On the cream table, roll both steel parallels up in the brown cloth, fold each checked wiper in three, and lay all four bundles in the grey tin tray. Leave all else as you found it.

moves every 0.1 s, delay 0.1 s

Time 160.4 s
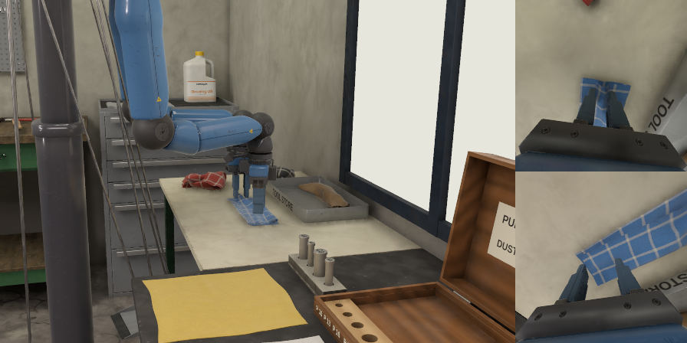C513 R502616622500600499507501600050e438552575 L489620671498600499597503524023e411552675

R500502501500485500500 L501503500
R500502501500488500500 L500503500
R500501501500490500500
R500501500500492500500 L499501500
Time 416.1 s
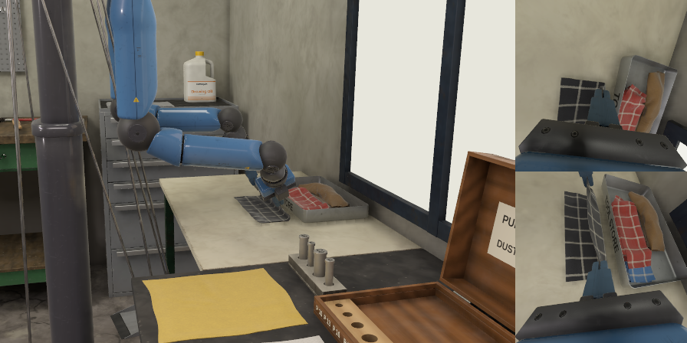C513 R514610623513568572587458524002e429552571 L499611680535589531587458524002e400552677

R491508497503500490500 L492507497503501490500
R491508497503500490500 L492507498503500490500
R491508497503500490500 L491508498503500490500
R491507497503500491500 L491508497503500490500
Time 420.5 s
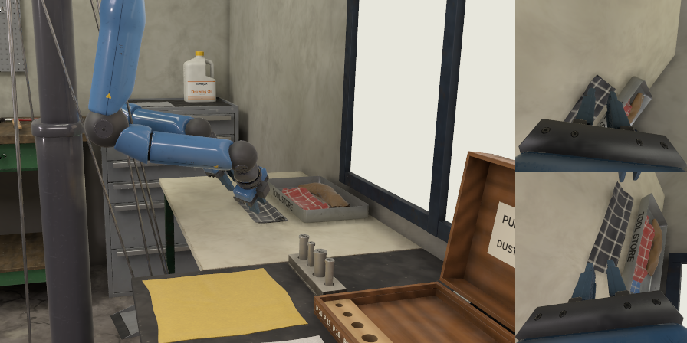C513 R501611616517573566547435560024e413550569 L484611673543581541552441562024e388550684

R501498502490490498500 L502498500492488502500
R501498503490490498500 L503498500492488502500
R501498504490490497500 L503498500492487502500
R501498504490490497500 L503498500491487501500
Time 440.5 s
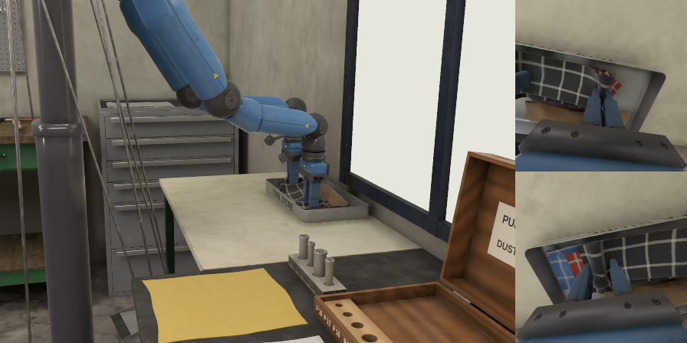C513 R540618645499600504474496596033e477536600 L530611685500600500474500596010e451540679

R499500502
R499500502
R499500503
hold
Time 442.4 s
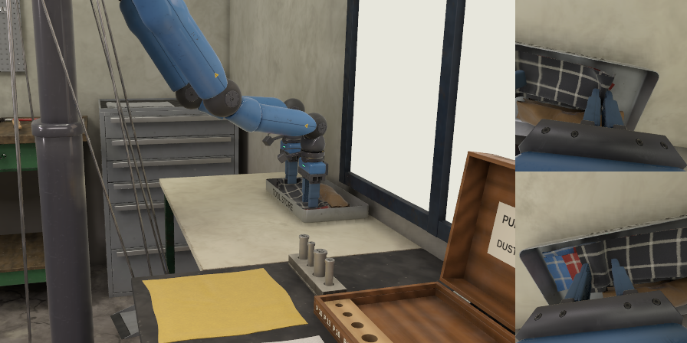C513 R540618647499600504474496596038e477536601 L529612688500600499474500597010e450540680

L499501502
L500501502
L500500501
hold
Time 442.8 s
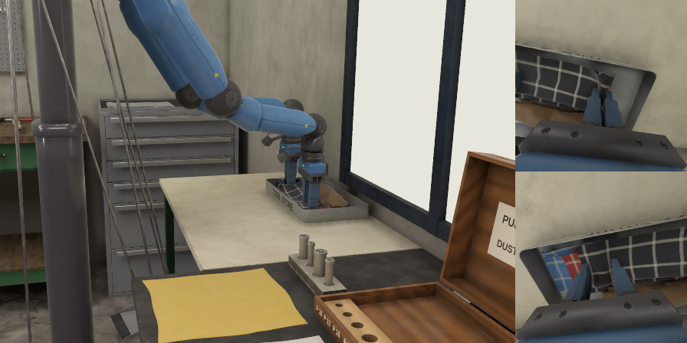C513 R540618647499600504474496596038e477536601 L528613690500600499474500596010e450540681

hold
R500497500
R500495500
R500493500 L499499501501500499500
R500491500
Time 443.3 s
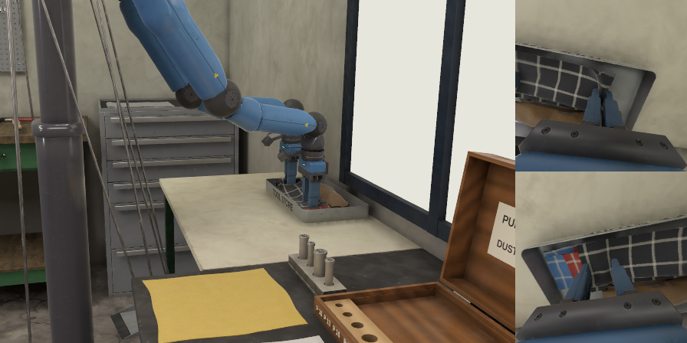C513 R540617647499600504474496596038e477536601 L528613690500600500474500596010e450540681

R499490500
R499490499500500500503 L500499501
R499490498 L499498503502500501500
R500489496499500499500 L498499505504500501500
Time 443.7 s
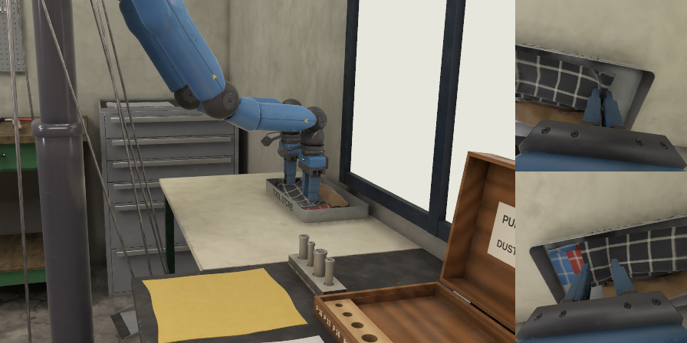C513 R540613647499600504474496596038e476537600 L528613690501600500474500596010e449541681

R499488493499500498500 L498499506506500502500
R498488492499500497500 L497499507507500503500
R497488491498500497500 L498499506507500502500
R496489491498500497500 L498500504505500501500
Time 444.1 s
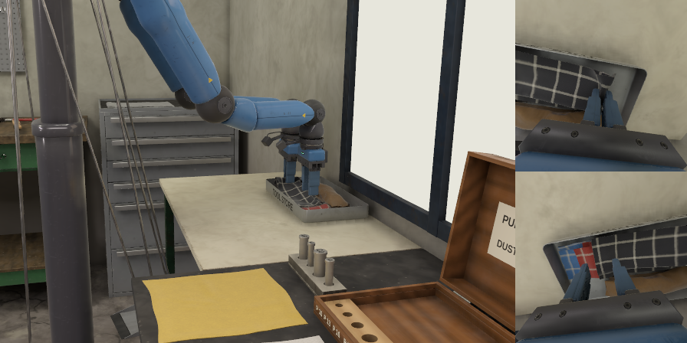C513 R539608644502600503474498596041e472540597 L527612693498600509474491596010e450541680

R497490492500500497500 L499501502503500501500
R496492493500500498500 L500502501
R495492493500500498500 L500504500
R495492493501500498500 L500506499
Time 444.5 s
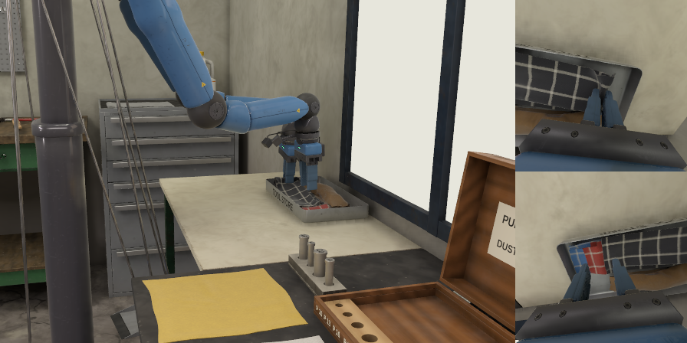C513 R537603640506600502474500596041e468543594 L527613694497599514474486595010e451540679

R495493493501500498500 L500506499
R494493494500500498500 L500505499
R494494494500500498500 L500505498499500499500
R496495495501500498500 L501504497498500499500
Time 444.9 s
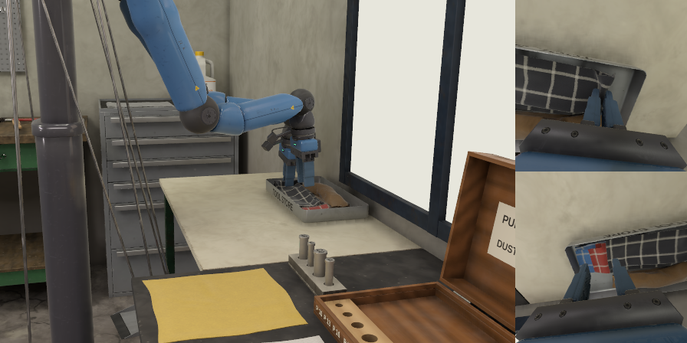C513 R535600637510600502474500596041e463545591 L527616694497599514474486595010e451540679

R496495495501500498500 L501504497497500499500
R496495495501500498500 L502503496496500499500
R496495495500500498500 L501503496495500499500
R496496494500500498500 L501502497495500498500
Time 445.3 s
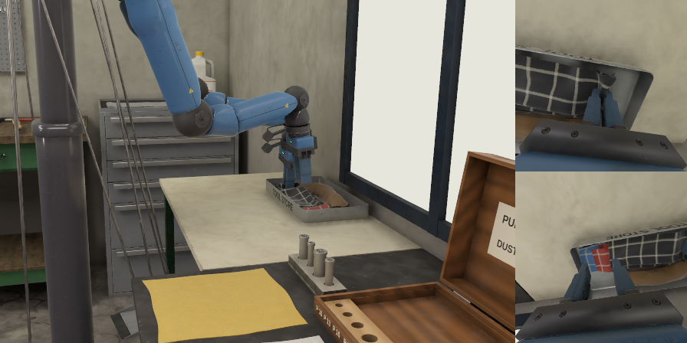C513 R533598635513599504474500596041e459547589 L527618692498600510474490596010e451540680

R495496494501500498500 L501502498496500498500
R494495494 L500502498497500499500
R495495495500500499500 L500502498497500499500
R497497496 L500501498497500499500
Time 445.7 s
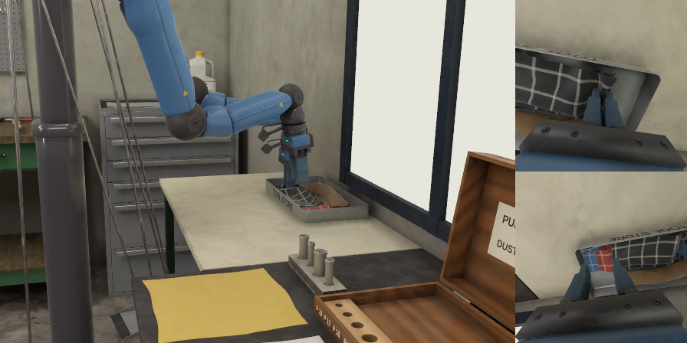C513 R531596633516599505474500596041e456548586 L528619691500600503474497596010e451540681

hold
L500500500
hold
hold
hold
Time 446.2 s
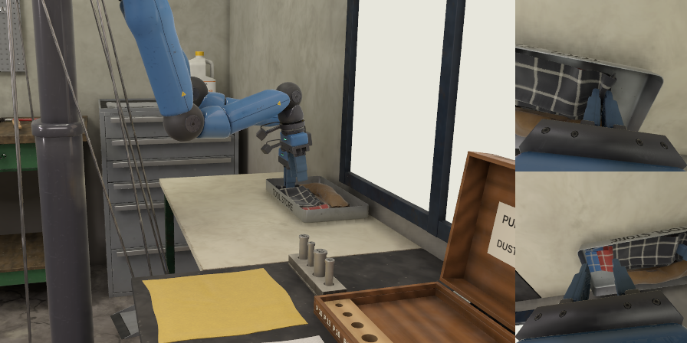C513 R530595632516599504474500596041e455549585 L528619691500600501474500596010e451540681

L499500501499500502500
L499500503498500504500
L499500504498500504500
L499501504498500504500
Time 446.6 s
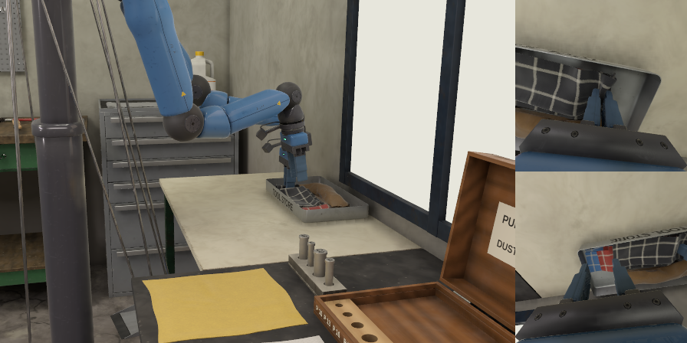C513 R530595632516599504474500596041e455549585 L528619692497600499474500596010e453539682

L499501504498500503500
L499500503497500502500
L499500503497500501500
L499500503497500501500
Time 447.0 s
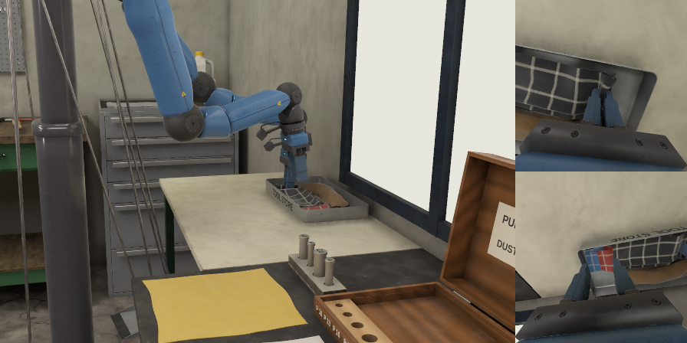C513 R530595632516599504474500596041e455549585 L527619693493600495474503596010e456536684

L499501502
L500501502499500500500
L499501501499500500500
hold
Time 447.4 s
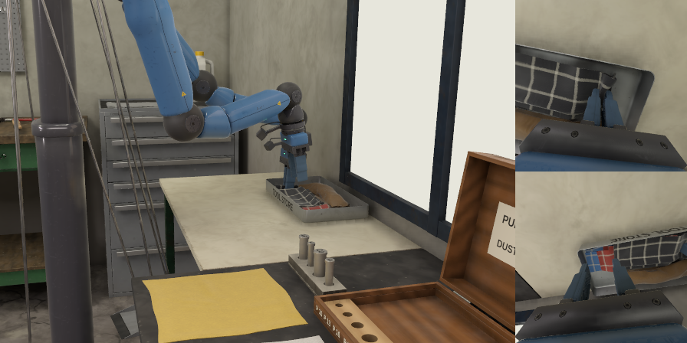C513 R530595632516599504474500596041e455549585 L527620694492599492474505596010e458535685

hold
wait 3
L500501500
hold
hold
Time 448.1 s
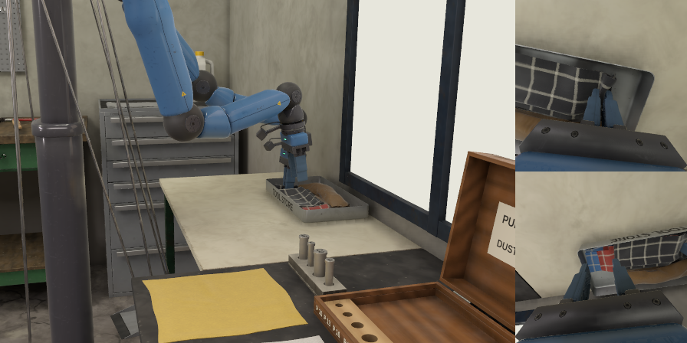C513 R530595632516599504474500596041e455549585 L527620694492599492474506596010e458535685

L500501500
L500501500500500500510
L500500500500500500505
hold
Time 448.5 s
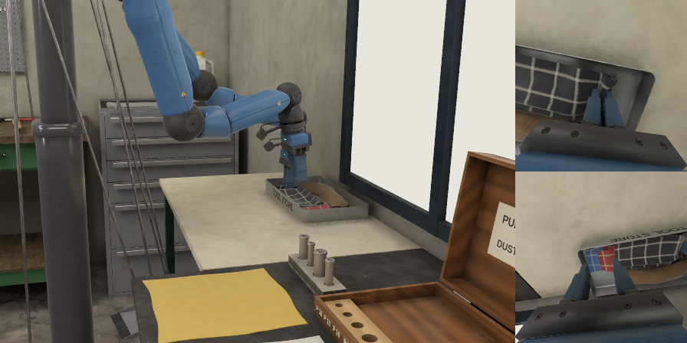C513 R530595632516599504474500596041e455549585 L527620694492599492474506596010e458535685

hold
hold
L500500501
L499501502500500500508
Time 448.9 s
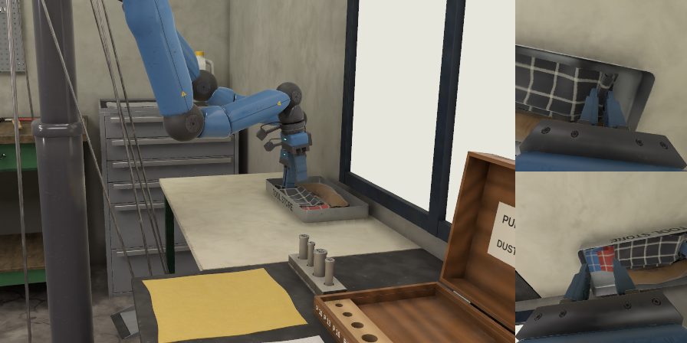C513 R530595632516599504474500596041e455549585 L527620694492599492474506596015e458535685

L499501502
L499500502500500500513
L499500503
L499500503500500500504
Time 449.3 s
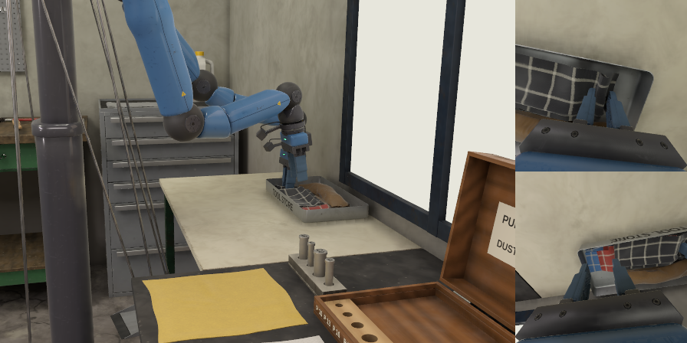C513 R530595632516599504474500596041e455549585 L527621695492599492474506596028e458535686

L499500502
L499499502500500500505
L499500502
L499501502500500500504
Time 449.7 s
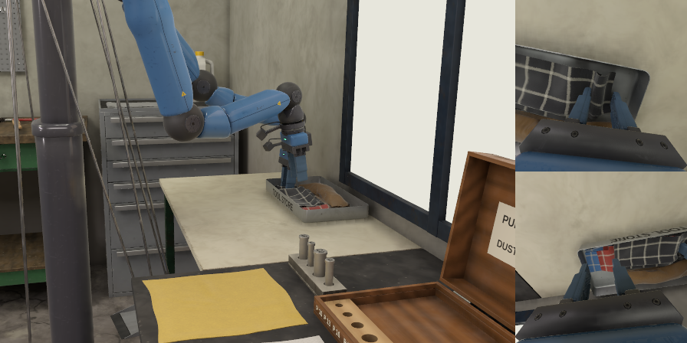C513 R530595632516599504474500596041e455549585 L526621696492599492474506596037e458535686

L499501502
L499500502500500500505
L499501502
L499501502
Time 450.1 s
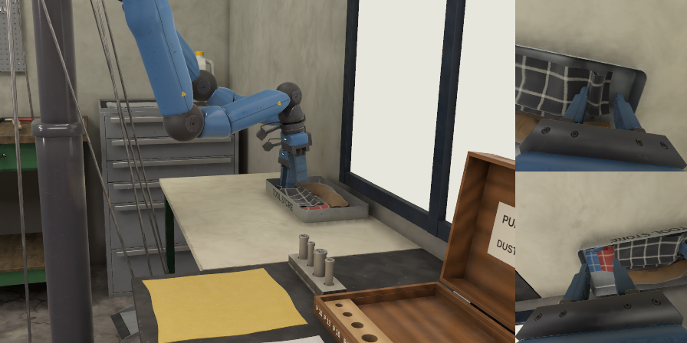C513 R530595632516599504474500596041e455549585 L526621697492599492474506596046e457535687

L499501502
L499501502
L499501502
hold
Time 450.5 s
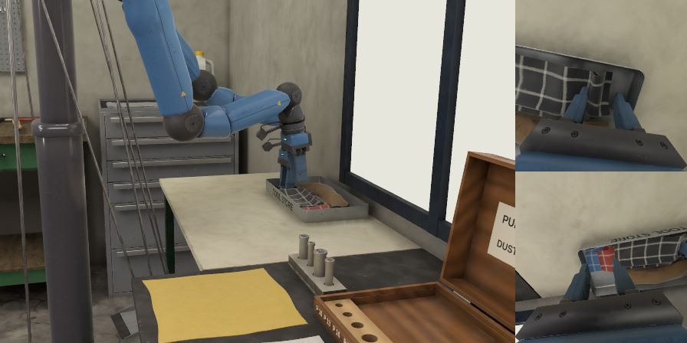C513 R530595632516599504474500596041e455549585 L526621698492599492474506596046e458535687

hold
L500499500
L500493500502500500500
L499487500503500499500
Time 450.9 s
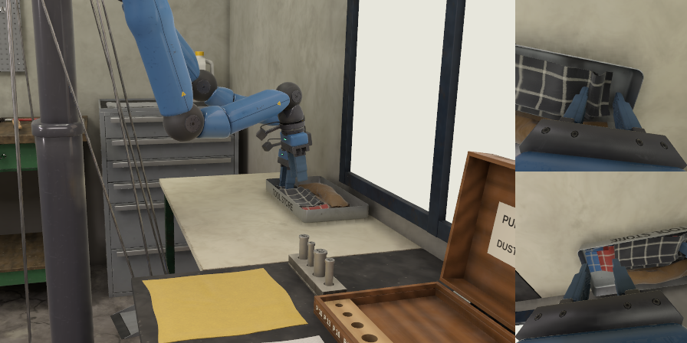C513 R530595632516599504474500596041e455549585 L526621698492599492474506596046e457535687

L499483500504500497500
L499481500505500497484
L499483500504503498500
L499487501503506498500
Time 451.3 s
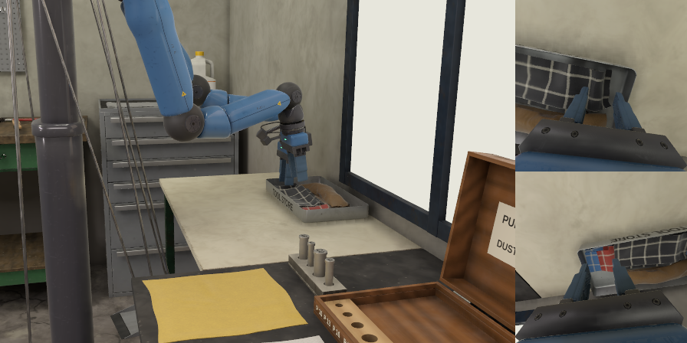C513 R530595632516599504474500596041e455549585 L526615699495600496474502596046e452539685

L499489502502510497500
L498490504501513497500
L497490505501515498500
L496490505502517498500
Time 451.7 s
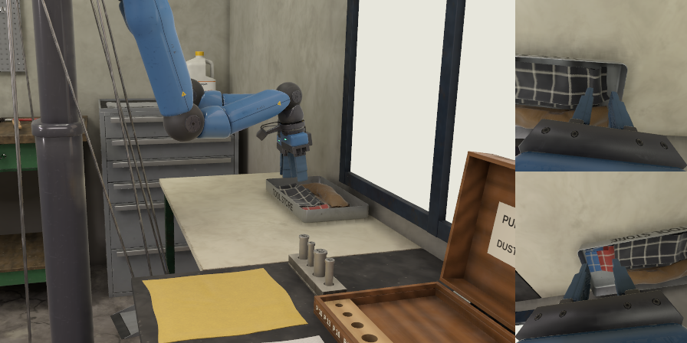C513 R530595632516599504474500596041e455549585 L525609699500600501488499599030e447542684

L496491505502517497500
L497492505501517497500
L497494504501516497500
L497494504501514497500
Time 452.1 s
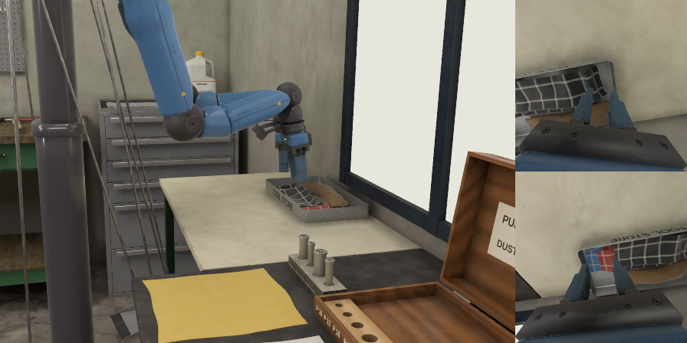C513 R530595632516599504474500596041e455549585 L524605702504600503514497599030e443544684

L497495504501511498500
L498497503501509499500
L499498501
hold
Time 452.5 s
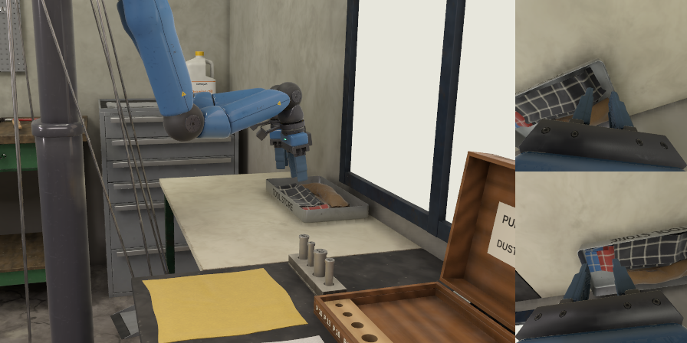C513 R530595632516599504474500596041e455549585 L523603703508600503531495595030e440545684

L500500500500500500500
hold
R499499499500500499540 L499499500500499500540
R496497496500500499540 L495495498500497499540
R493494493500500500540 L489492495500495498540
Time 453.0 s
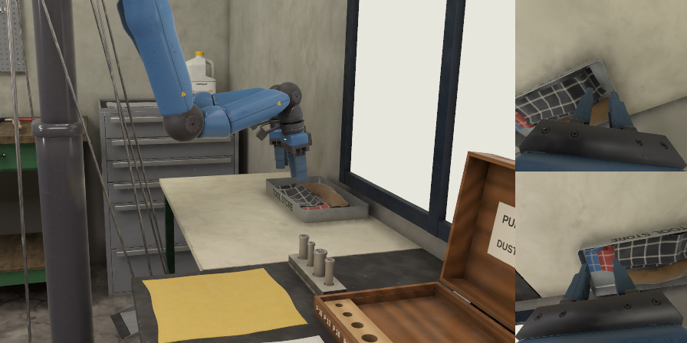C513 R530595632517599504474500596041e454549585 L522603703508600503533495594030e440545684

R491491490500500500540 L484489493499493498540
R489490487501500499532 L481486493499491498540
R488489486 L479484492499490498540
R486488485 L477482491499489498536
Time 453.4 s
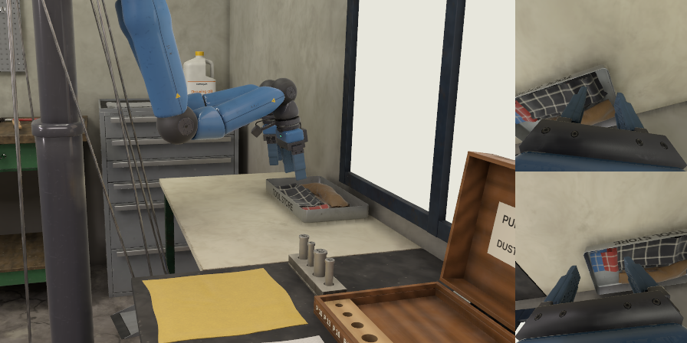C513 R527592628517598505474500596081e450550582 L517599702511599503524495597051e432548682

R486487484 L476481490499488497500
R486486483500500499500 L475481490499488497500
R485486482 L474482490499488497500
R485487482500500499500 L474482490498488497500
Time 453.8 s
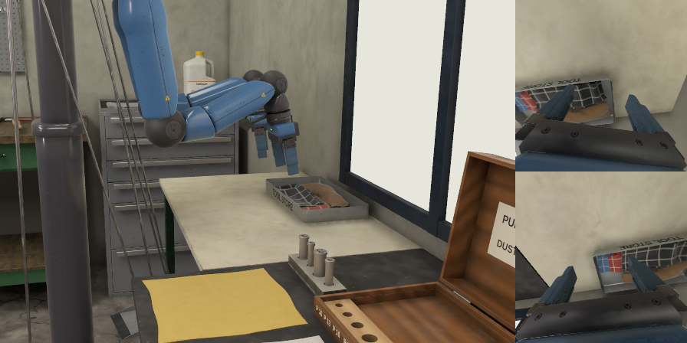C513 R520586621519598506474500596094e444551577 L505589697515599504504496600094e420551679

R486487484 L476482490498488498500
R487488485 L477483491499488498500
R489490486 L479485492499490498500
R490491488500500499500 L482486494499492498500
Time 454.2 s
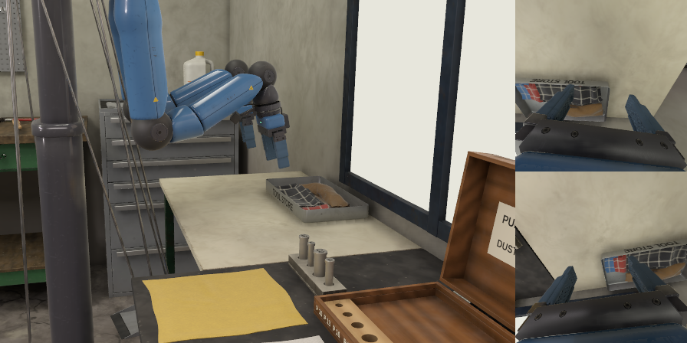C513 R514580614520598506473500596094e437552573 L495582694518598504488498599094e410552676

R491492491 L486489495499493499500
R494494493 L489492496500494499500
R497497496 L494496497
L499499499
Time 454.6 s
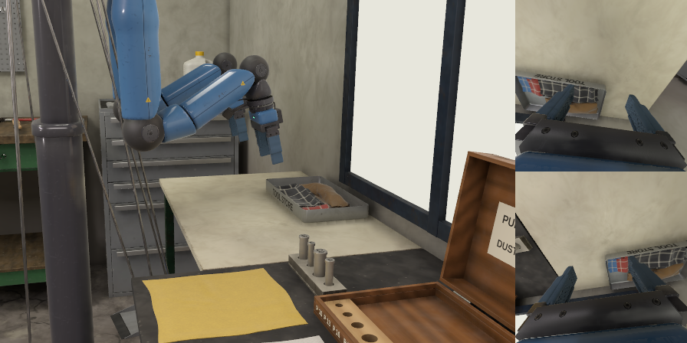C513 R509576609521598506473500596094e433552571 L487576691520598506474500597094e403552675

hold
hold
hold
hold
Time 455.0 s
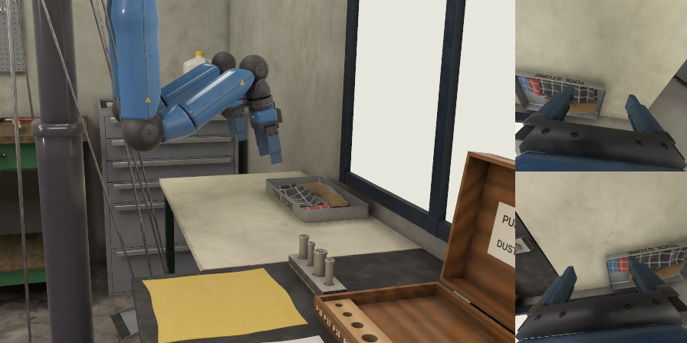C513 R509576609520598506474500596094e433552571 L487576691520598506474499596094e403552675

hold
hold
hold
hold
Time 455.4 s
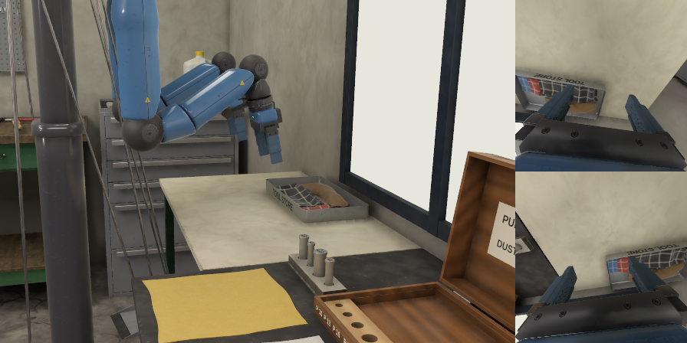C513 R509576609520598506474500596094e433552571 L487576691520598506474499596094e403552675

hold
hold
hold
hold
